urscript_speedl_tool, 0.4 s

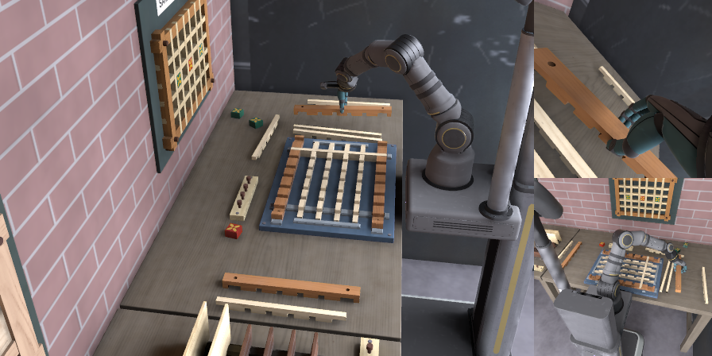R 243 1000 2015, -1 100 0, 14 0 99, 28, tips 13 19 105, 18 59 105, 3 59 105. Base. Camera 1072, -1 54 84, 100 2 0

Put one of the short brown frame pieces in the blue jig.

speedl(in_tool([-0.001, -0.208, 0.000, 0.00, 0.00, 0.04]), a=5)
rq_move(212)
set_thumb([0.000, 0.000, 0.000])
set_index([0.000, 0.000, 0.000])
set_middle([0.000, 0.000, 0.000])
set_base([0.000, 0.000, 0.000])
